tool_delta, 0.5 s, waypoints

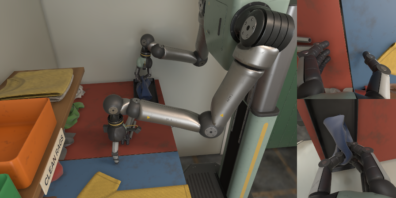R -54 607 1155, -16 99 -1, -98 -16 -7, 0, tips 0 -4 143, 23 0 144, 0 13 148, -23 3 144. L -139 681 660, 0 100 0, -13 0 -99, 87, tips 0 53 145, 23 -52 147, 0 -52 147, -23 -52 147. Base. Camera 1511, -1 54 84, 100 3 0

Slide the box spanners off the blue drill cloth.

R500500500500500500501t500511494i500499499m500487494r500497499 L500493510500500500503t500502500i500499500m500499500r500499500 B500500500
